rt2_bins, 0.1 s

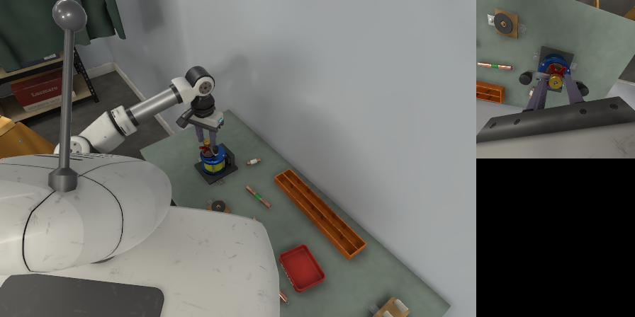R 700 0 157, 0 1 -100, 35 94 1, 35. Camera 28 -186 826, 67 8 -74, 11 -99 -1

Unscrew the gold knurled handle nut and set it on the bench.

0 128 128 127 128 128 128 255
